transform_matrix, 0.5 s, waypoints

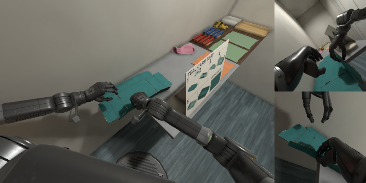R 379 110 852, 16 18 -97, 64 73 24, 13, tips 15 34 124, 21 60 125, 4 63 125, -12 63 122, -28 65 109. L 363 226 932, 46 -49 -74, -51 54 -67, 31, tips 15 -24 124, 21 -69 126, 4 -70 125, -12 -70 122, -28 -72 109. Base. Head 14 52. Camera 72 21 1411, 58 15 -80, 24 -97 0
right matrix: -0.755 0.637 0.155 0.379 0.655 0.734 0.178 0.110 0.000 0.237 -0.972 0.852; gripper: 0.013; thumb: 0.015 0.034 0.124; index: 0.021 0.060 0.125; middle: 0.004 0.063 0.125; ring: -0.012 0.063 0.122; little: -0.028 0.065 0.109
left matrix: -0.728 -0.510 0.458 0.363 -0.686 0.538 -0.490 0.226 0.003 -0.671 -0.742 0.932; gripper: 0.031; thumb: 0.015 -0.024 0.124; index: 0.021 -0.069 0.126; middle: 0.004 -0.070 0.125; ring: -0.012 -0.070 0.122; little: -0.028 -0.072 0.109
base: 0.000 0.000 0.000
head: 0.245 0.909

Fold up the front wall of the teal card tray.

right matrix: -0.755 0.637 0.155 0.380 0.655 0.734 0.179 0.111 0.000 0.237 -0.972 0.852; gripper: 0.000; thumb: 0.018 0.061 0.113; index: 0.020 0.043 0.119; middle: 0.004 0.053 0.122; ring: -0.012 0.052 0.120; little: -0.028 0.056 0.109
left matrix: -0.728 -0.512 0.456 0.363 -0.686 0.539 -0.489 0.226 0.005 -0.669 -0.743 0.932; thumb: 0.015 -0.024 0.125; index: 0.021 -0.070 0.126; middle: 0.004 -0.070 0.126
